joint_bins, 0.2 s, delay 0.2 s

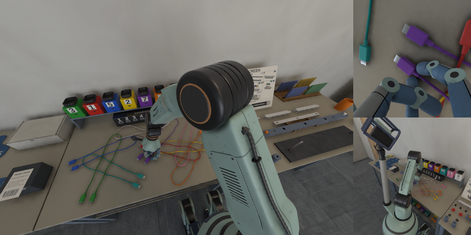R joints -25 28 107 23 43 57, 348 275 18, -23 28 -93, 60 -71 -36, 24, tips 0 28 102, 14 8 146, -14 8 146. Torso joints 146. Base. Camera 59 191 644, 64 -16 -75, -24 -97 0

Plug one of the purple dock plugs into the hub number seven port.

128 128 128 128 128 128 0 128 128 128 129 130 129 128 130 129 128 128 128 128
